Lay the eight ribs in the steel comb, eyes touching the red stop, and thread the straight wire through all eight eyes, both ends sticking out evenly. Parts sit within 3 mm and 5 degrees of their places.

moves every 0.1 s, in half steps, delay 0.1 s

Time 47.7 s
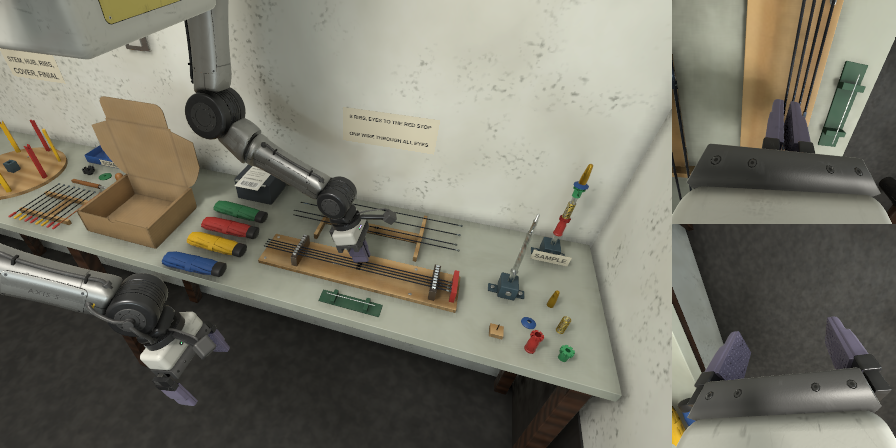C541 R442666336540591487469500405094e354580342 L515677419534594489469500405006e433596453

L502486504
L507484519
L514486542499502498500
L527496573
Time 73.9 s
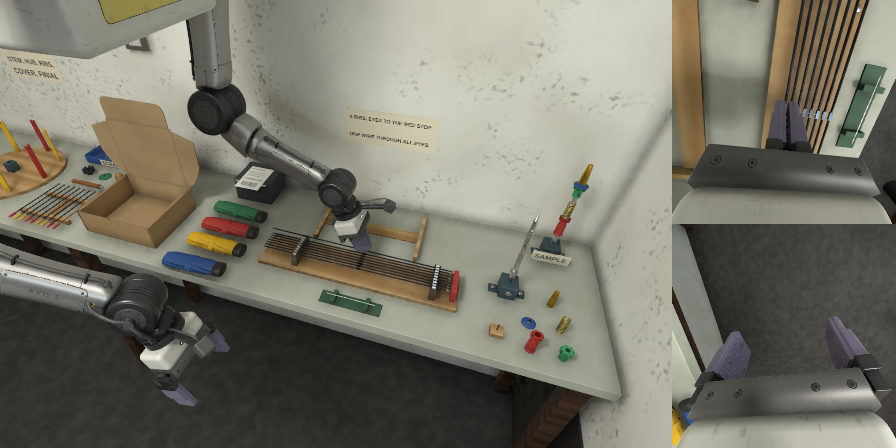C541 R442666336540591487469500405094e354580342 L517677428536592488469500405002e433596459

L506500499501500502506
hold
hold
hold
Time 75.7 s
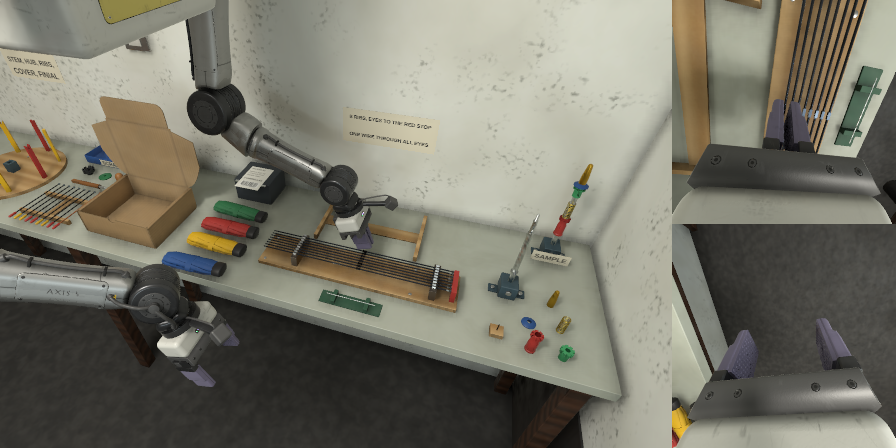C541 R449665344540591487469500405068e360582333 L518674428537592488469500405006e432596459

R579500588500500500465 L499490534499500498500
R581498592e569538567 L498494537498500496500
R580500590 L499498534498500496500
R582500589 L497500535498500496500
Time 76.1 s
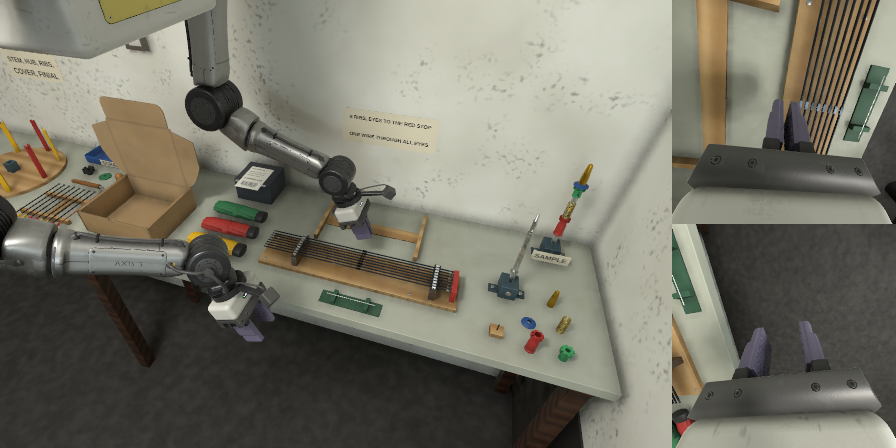C541 R465665362540591486469500405033e372590348 L518672435538591487469500405006e430596464

R581504592 L497500530
R580512590 L500500522
R579518588 L501500511499500498500
R577524584e595506549 L500500504
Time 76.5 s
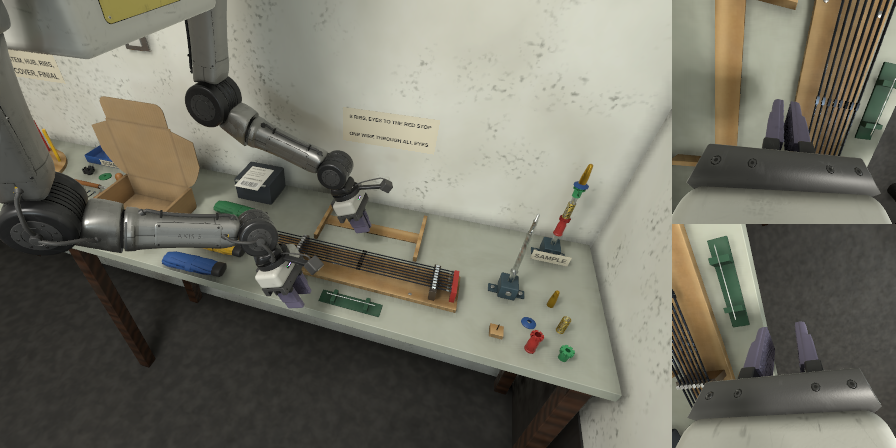C541 R483668382540591486469500405029e389595364 L517672441540591487469500405006e428596469

R567528576e594500536
R553528557e579496533
R536528540e560494526
R518528522e542496508
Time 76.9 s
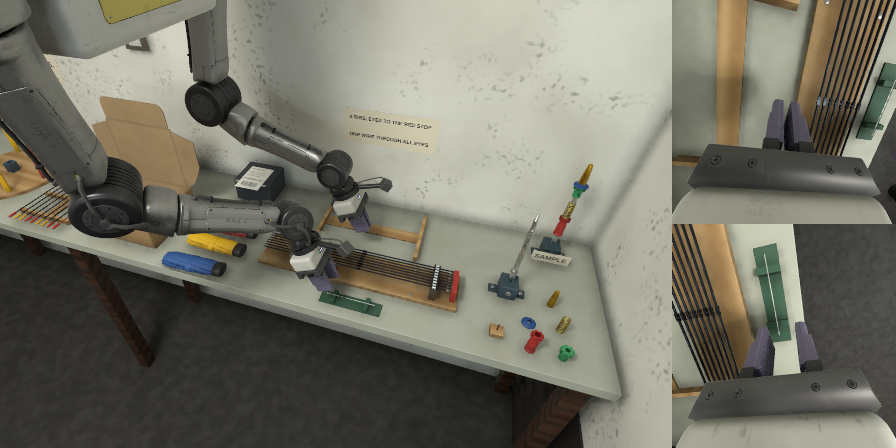C541 R496673397540590486469500405029e409595373 L517672441540591487469500405006e428596470

R506524508e527498496
R500518500e517500489
R500510500e510502488
hold
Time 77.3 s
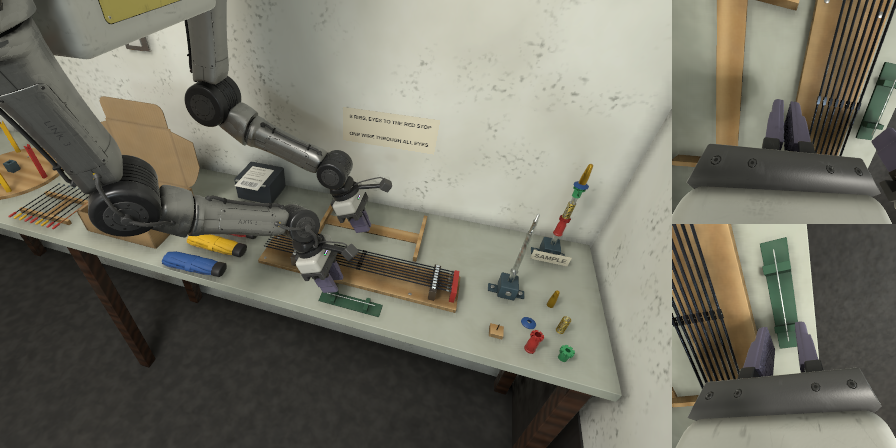C541 R498678399540591486469500405029e416595374 L517672441540591487469500405006e428596470

hold
hold
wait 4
R499516498500500500485
R499530498e523498493
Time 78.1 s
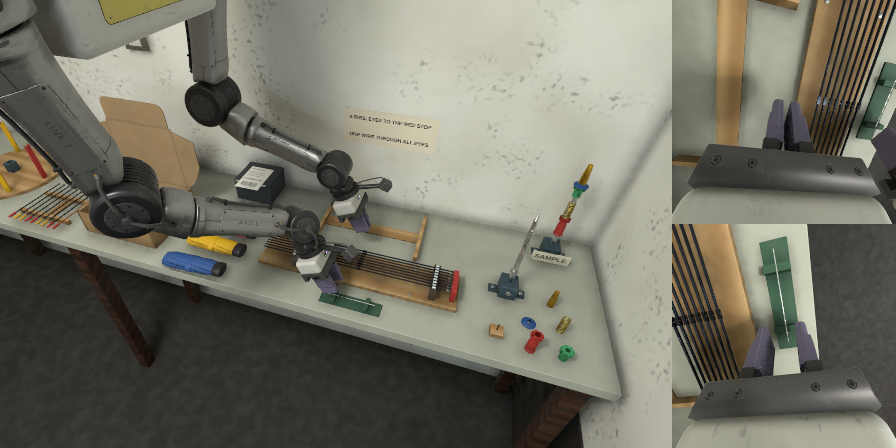C541 R498678399540591487469500405029e416595373 L517672441540591487469500405006e428596470

R499530498e529498490
R501524497e522496491
R500516500
R501508502
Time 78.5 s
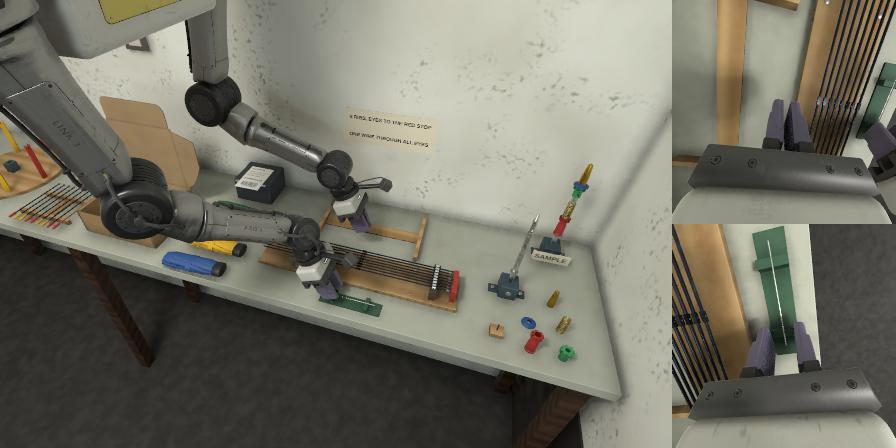C541 R498684398540590486469500405022e422594372 L517672441540591487469500405006e428596470

R500502500
hold
R499500498500500500486
hold
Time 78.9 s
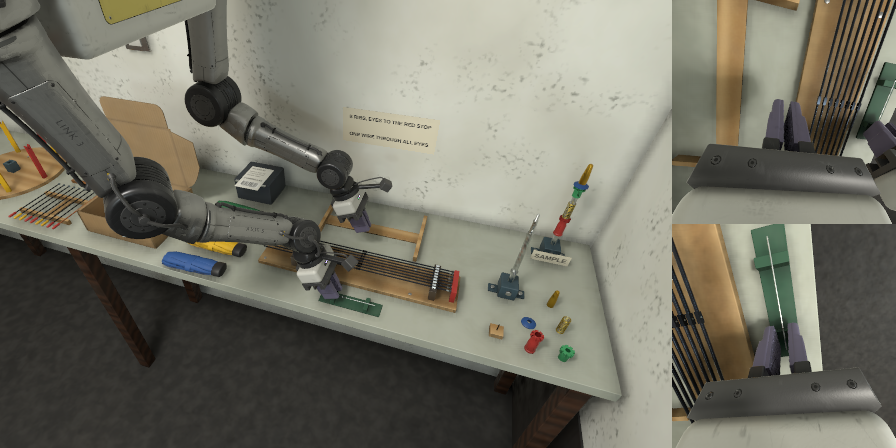C541 R498685398540591487469500405014e423594372 L517672441540591487469500405006e428596470

hold
hold
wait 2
R500494500
R500486500
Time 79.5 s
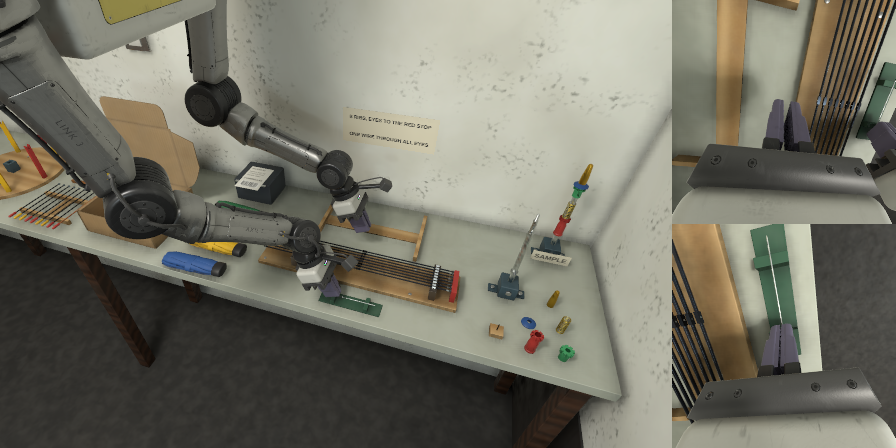C541 R498685398540591487469500405000e422594372 L517672441540591487469500405006e428596470

R501480497500498500500
R503474492500494500500
R506474481500480500500
R511480472500462500500
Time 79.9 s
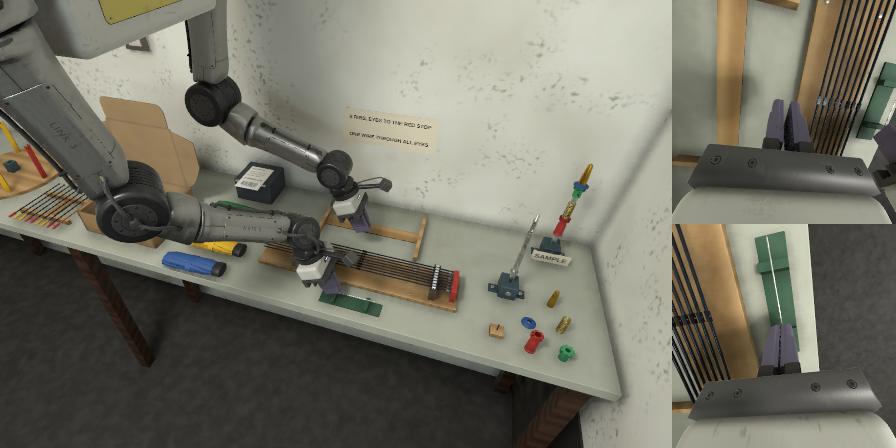C541 R498681398540591487470500404000e419595370 L517672441540591487469500405006e428596470

R515488468500438500500
R518494469500420500500e526498391
R514500466500412500500e548486380
R513502467502408499500e565474383
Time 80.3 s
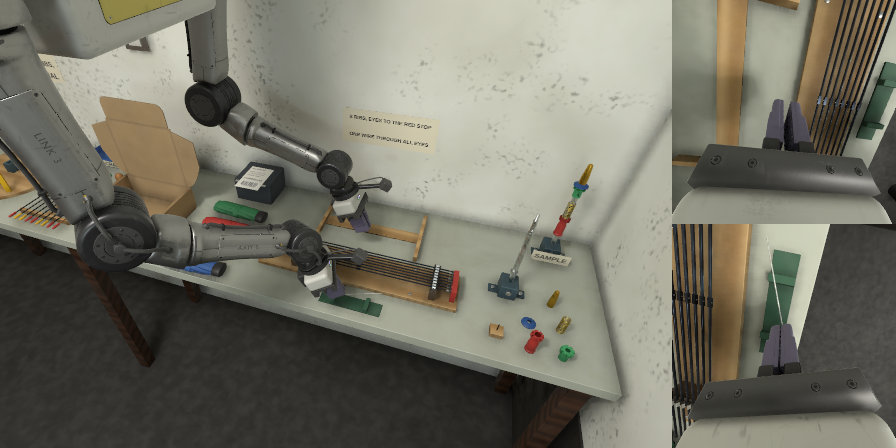C541 R501678392542591505513500401000e420596353 L517672441540591487469500405006e428596470

R510500471502406499500
R508500471500406500500
R503500479501414502500
R503500487501426502500
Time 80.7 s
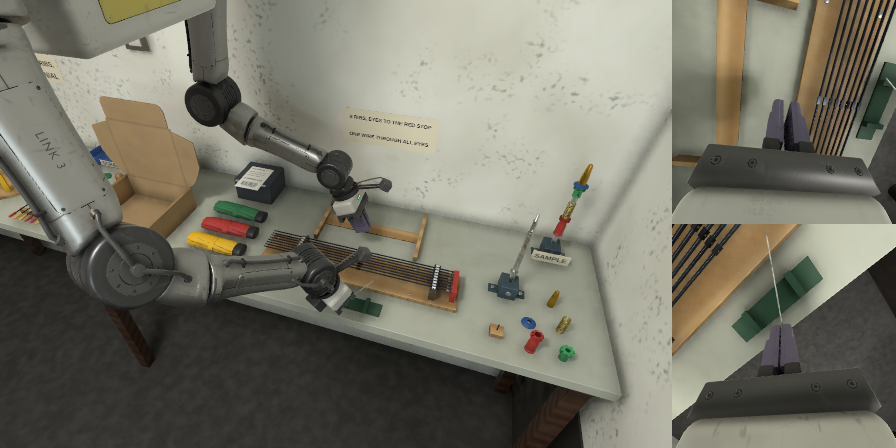C541 R503678385530590531573499432000e436589331 L517672441540591487469500405006e428596470

R500500496500446500500
R498500501500468500500
R496500500500484500500
R500500500
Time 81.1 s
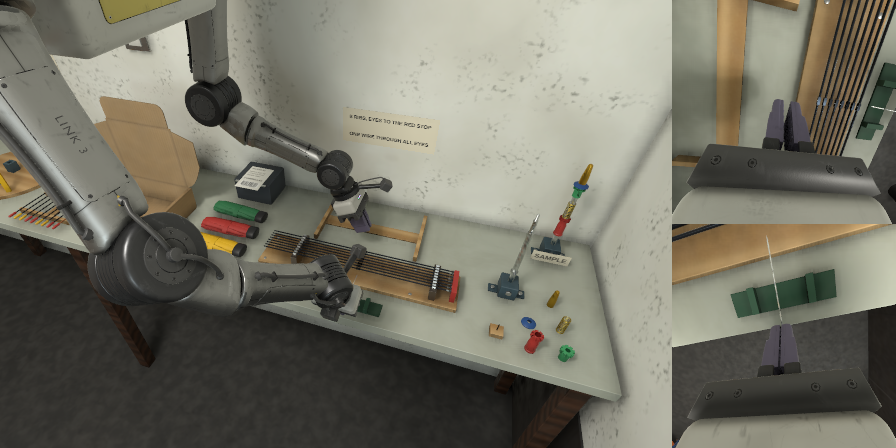C541 R503678384515590540594500466000e446583327 L517672441540591487469500405006e428596470

hold
hold
hold
hold
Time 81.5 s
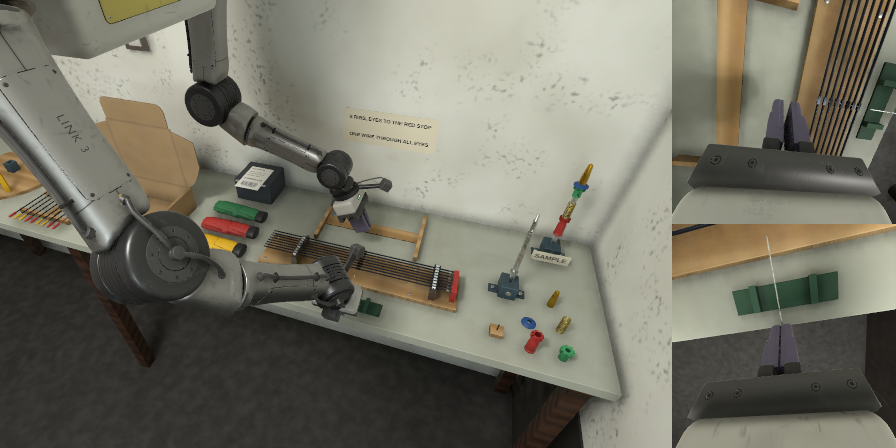C541 R503678384514590540595499469000e447583327 L517672441540591487469500405006e428596470

B503500500
B513500500
B526500500
B540500500
B550500500
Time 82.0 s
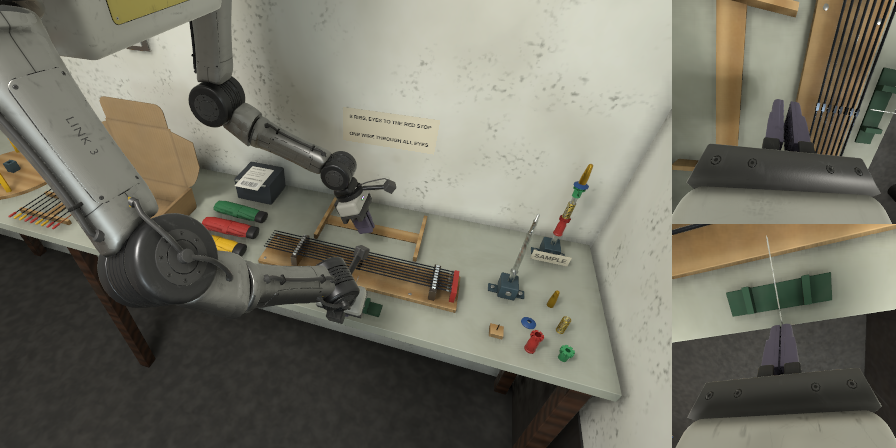C541 R507678382514590540595500469000e452583326 L521672440540591487469500405006e433596468

B558500500
B561500500
B561500499
B558500499
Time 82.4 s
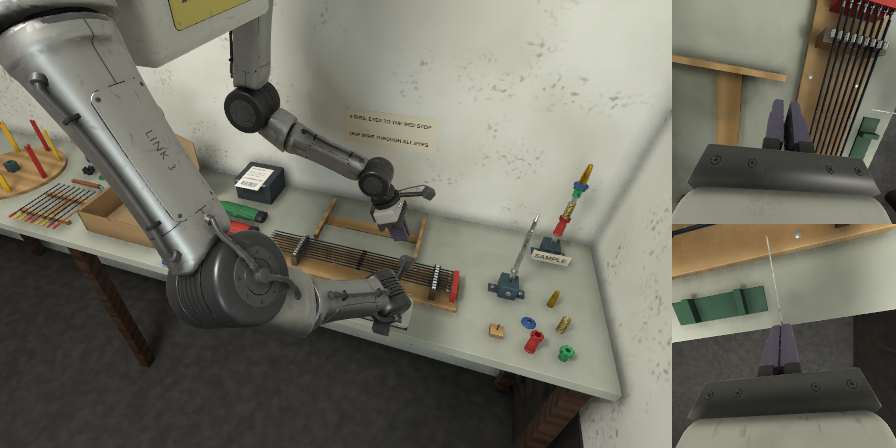C541 R530678374514590540595499469000e474583318 L545672432540591487469500405006e455596460

B551500500
B541500500
B529500500
B515500500
